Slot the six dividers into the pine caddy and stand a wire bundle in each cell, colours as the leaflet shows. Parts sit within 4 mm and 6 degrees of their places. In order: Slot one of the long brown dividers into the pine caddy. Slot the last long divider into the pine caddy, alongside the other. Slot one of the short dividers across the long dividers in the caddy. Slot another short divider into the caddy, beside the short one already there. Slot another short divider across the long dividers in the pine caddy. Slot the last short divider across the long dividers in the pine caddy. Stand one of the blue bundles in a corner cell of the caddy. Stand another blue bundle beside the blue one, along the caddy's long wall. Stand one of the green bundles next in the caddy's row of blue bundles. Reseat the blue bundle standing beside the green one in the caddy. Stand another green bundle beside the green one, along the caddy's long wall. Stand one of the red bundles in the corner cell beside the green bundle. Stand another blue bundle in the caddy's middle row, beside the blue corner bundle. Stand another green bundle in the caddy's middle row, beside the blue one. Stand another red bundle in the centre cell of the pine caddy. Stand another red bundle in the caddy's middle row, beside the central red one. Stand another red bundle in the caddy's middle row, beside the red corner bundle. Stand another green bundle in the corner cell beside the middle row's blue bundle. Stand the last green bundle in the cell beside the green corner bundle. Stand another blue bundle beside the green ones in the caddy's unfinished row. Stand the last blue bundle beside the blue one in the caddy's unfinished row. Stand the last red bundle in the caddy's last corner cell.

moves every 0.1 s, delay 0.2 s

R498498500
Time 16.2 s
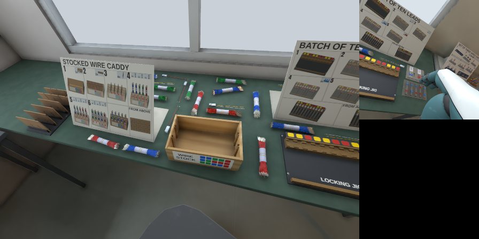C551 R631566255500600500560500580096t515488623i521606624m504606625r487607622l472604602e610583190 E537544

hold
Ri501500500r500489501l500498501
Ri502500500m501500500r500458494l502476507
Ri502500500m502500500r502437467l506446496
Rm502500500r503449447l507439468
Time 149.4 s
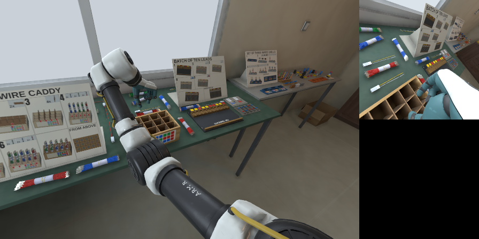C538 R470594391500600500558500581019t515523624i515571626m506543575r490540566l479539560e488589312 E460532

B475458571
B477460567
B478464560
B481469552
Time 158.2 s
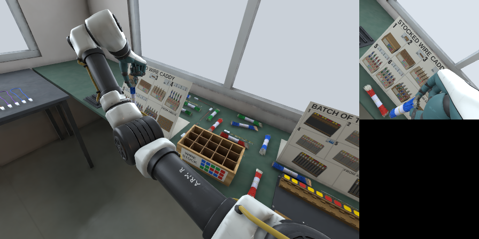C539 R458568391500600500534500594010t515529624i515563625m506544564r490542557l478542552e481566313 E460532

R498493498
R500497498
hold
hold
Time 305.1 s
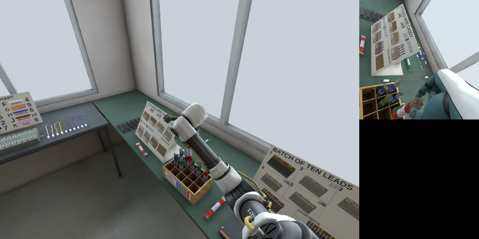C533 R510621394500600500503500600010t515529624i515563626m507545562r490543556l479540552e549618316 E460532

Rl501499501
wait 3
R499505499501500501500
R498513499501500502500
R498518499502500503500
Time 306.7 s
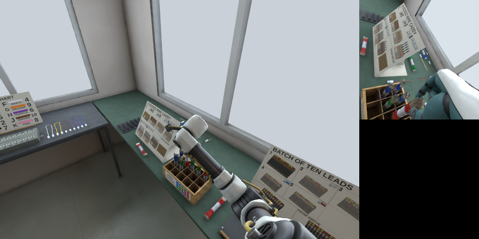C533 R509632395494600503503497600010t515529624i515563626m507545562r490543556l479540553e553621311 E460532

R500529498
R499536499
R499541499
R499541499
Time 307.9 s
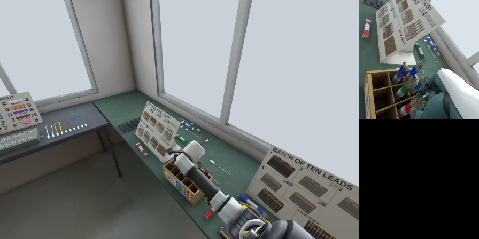C532 R509663395494600503503497600010t515529624i515563626m507545562r490543556l479540553e550630299 E460532

hold
Rt501509498i502491498l500499501
Rt500499500i500499500l500500501
Rt500498500i500502500l500501500
Rt500496500i499504500l500501500
Rt500495500i499506500m500500502r500499502l501500501
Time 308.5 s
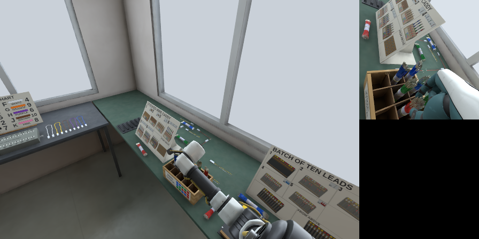C532 R509663395494600503503497600012t514527624i515564626m507545562r490543556l479539553e550630299 E460532

Rm500499507r500498506l500500503
Rt500499500i500503499m500500507r500499504l500500503
Rt501501500m500497505r500497504l500500503
Ri501500500m500498504r500498504
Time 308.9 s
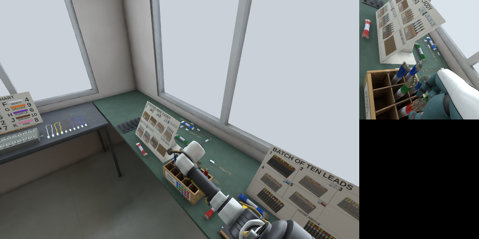C532 R509663395494600503503497600019t514522624i515570626m507544567r490542560l478540555e550630299 E460532

Ri500499500m500499503r500499505
Rl500500502
Rm500501502
hold
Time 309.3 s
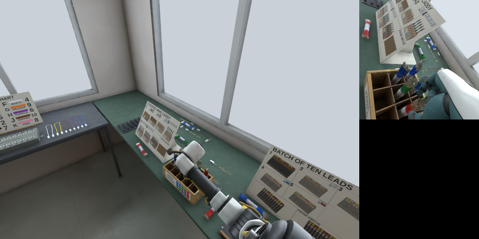C532 R509663395494600503503497600017t515524624i515570625m507542572r490540565l478540557e550631299 E460532

R499497499t500499500i500501500l501500501
R499491499m499501501
R499482499
R500474499501502501500m500501501
R499470499501504502500
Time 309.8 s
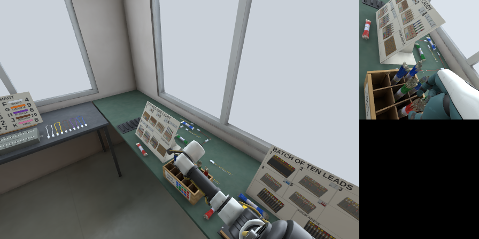C532 R509660395494600503503497600019t515523624i515571625m506543574r490540566l479540559e550630300 E460532

R498472499501508503500l500499500
R495476500501512504500
R494480500501513505500
R495483499501512505500
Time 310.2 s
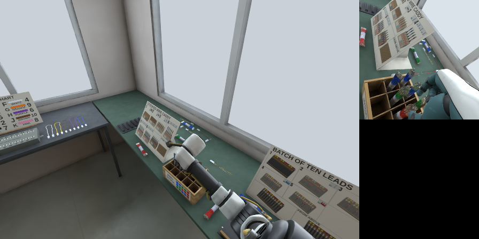C532 R508649395490599506514496599019t515523624i515571625m507544574r490540566l479539559e550628303 E460532

R496486499501510504500
R497489499501508504500
R498493499
R499496499500502501500
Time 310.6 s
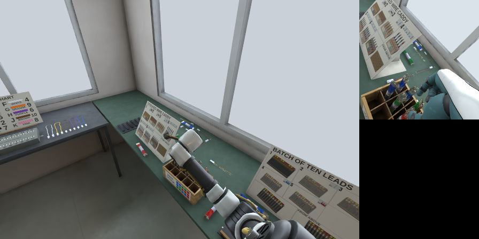C532 R506645395485599508527496596019t515523624i515571625m507544574r490540566l478539559e547629304 E460532

hold
hold
hold
hold
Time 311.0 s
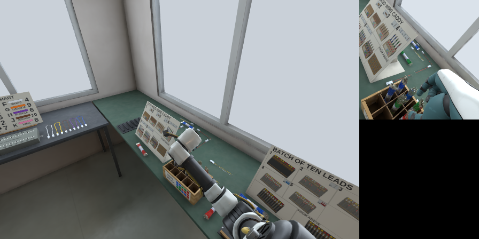C532 R506643395484598509530496595019t515523624i515571625m507544574r490540566l478539559e546629304 E460532

hold
B504500500
B509500500
B515500500
B520500500
B525501500
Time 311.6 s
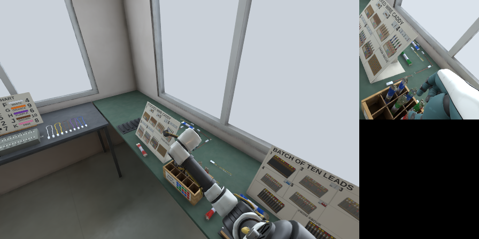C532 R506643396484598509530496595019t515523624i515571625m507544574r490540566l478539559e545629306 E460532

B530501500
B534501501
B538501501
B541500500
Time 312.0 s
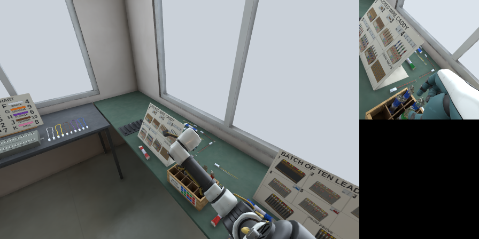C532 R506643395484598509530496595019t515523624i515571625m507544574r490540566l478539559e544629306 E460532

B545500500
B547501501
B549501501
B550501500
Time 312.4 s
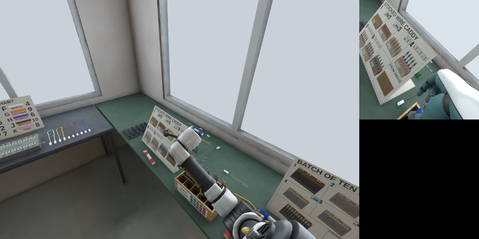C532 R506643395484598509530496595019t515523624i515571625m507544574r490540566l478539559e544628306 E460532

B551501500
B550501501
B551501501
B549501500
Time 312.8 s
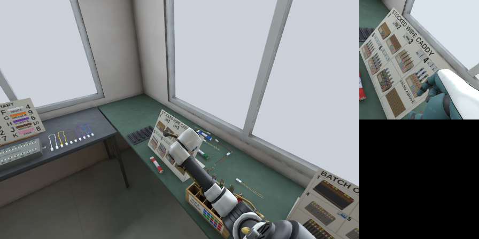C532 R506643395484598509530496595019t515523624i515571625m507544574r490540566l478539559e546629304 E460532

B547501500
B546501501
B543500501
B539500500
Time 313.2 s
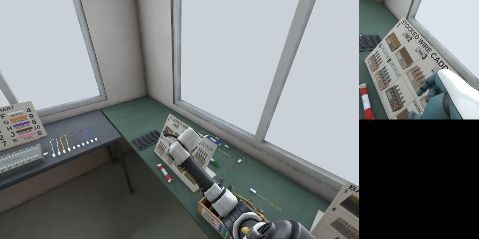C533 R506644395484598509530496595019t515523624i515571625m507544574r490540566l478539559e545628306 E460532

B535501500
B531501500
B526500500
B522500500
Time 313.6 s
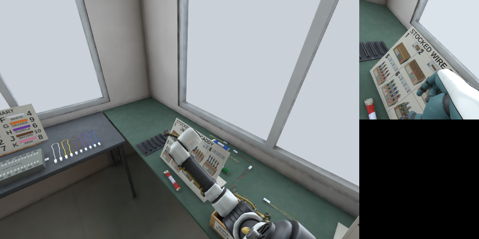C533 R506644395484598509530496595019t515523624i515571625m507544574r490540566l478539559e546628304 E460532

B516500501
B511500501
B505500500
hold
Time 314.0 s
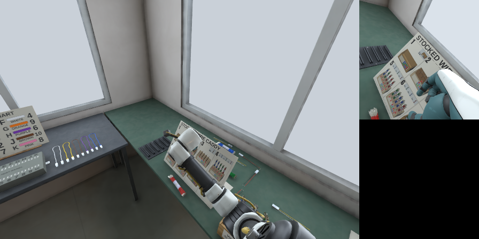C533 R506644395484598509530496595019t515523624i515571625m507544574r490540566l478539559e547628303 E460532

hold
hold
hold
hold
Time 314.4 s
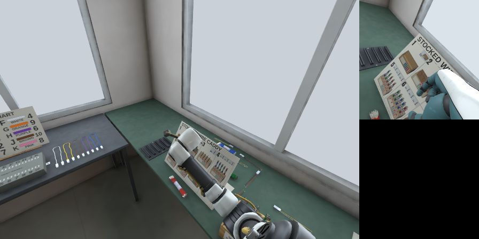C532 R506643395484598509530496595019t515523624i515571625m507544574r490540566l478539559e546628304 E460532

R498502499501503501500
R496506498501507503500
R494511496502511505500
R492513496503513507500
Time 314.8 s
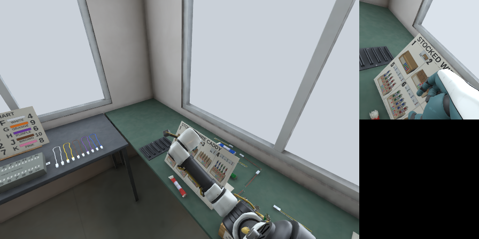C533 R505645395483598510535496594020t515523624i515571625m507544574r490540566l478539559e545630303 E460532

R491517495503515508500
R490519496503517508500
R489520495503517507500
R488520494504517508500
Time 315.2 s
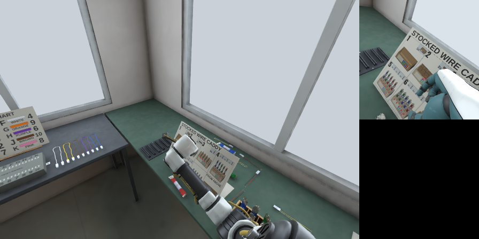C532 R502652394476595518554497584020t515523624i515571625m507544574r490540566l478539559e538634298 E460532

R488521493505518507500
R488522492505518507500
R488520493505515506500
R490519494505513505500
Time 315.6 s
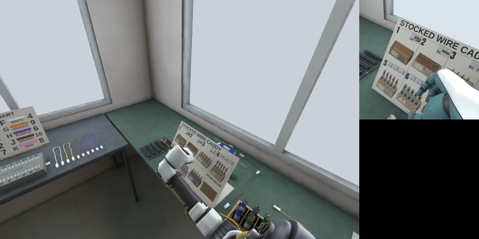C532 R498660393472592529571499570020t515523624i515571625m507544574r490540566l478539559e529637291 E460532

R493517495505510503500
R495513496504508503500
R497507497
hold
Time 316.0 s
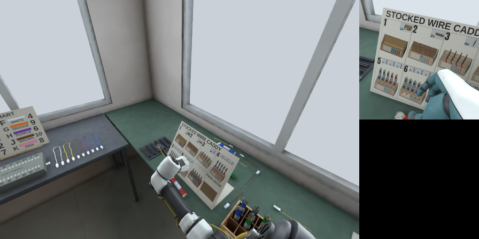C532 R494668391472587541583500556020t515523624i515571625m507544574r490540566l478539559e524639287 E460532

R499499499
hold
hold
R498507501
R496517504
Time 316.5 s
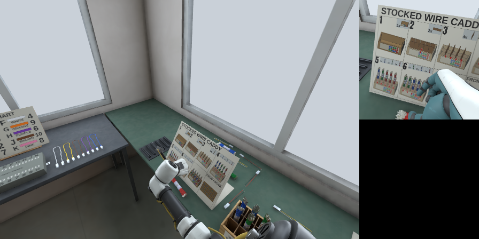C532 R493669391472587542583500555020t515523624i515571625m507544574r490540566l478539559e524639287 E460532

R493528506
R492534508500501500500
R492538509
R493537510
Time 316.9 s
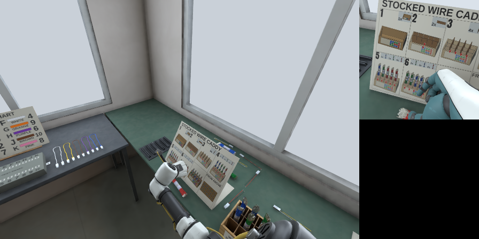C532 R491678393472587541583500555020t515523624i515571625m507544574r490540566l478539559e520638288 E460532

R494532508
R495524506
R496516503501500500500
R498511502
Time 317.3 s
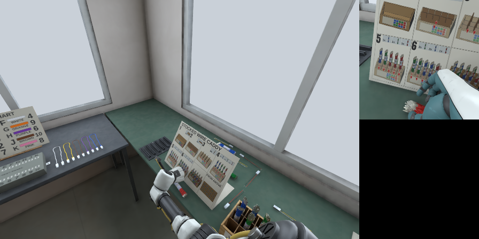C532 R489693397473587541584500555020t515523624i515571625m507544574r490540566l478539559e515635293 E460532

R499505500
hold
hold
Rt500505500i500495500
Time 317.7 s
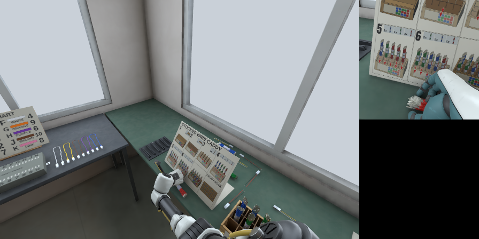C532 R488697398473587542584500555020t515523624i515571625m507544574r490540566l478539559e513634295 E460532

hold
Ri500495500
Rt500504500i500495500
Rt500504500i500495500
Rt500499500i500499500
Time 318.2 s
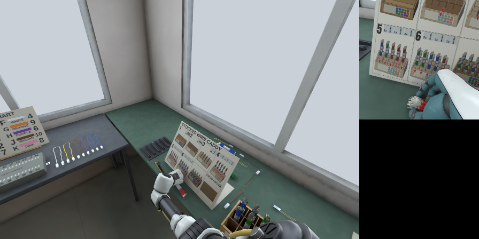C532 R488697398473587542584500555012t515528624i515566626m507544574r490540566l478539559e513634295 E460532

Rt500503499i500496499m500500499r500500499l500501499
R500499499m500500497r500500497l500501498
Rt500506499i500495499
Ri501496499m500500497r500500497l501500498
Rt500505499m500500498r500501498
Rm500500498
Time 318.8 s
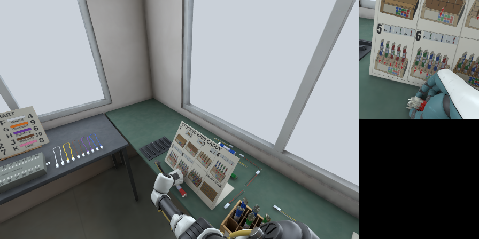C532 R488697398473587542584500555011t515528624i515565626m507544571r490540563l479540557e513634295 E460532

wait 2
R500488499499500499500
R500476500
R499461501496500497500
R499453500493500495500
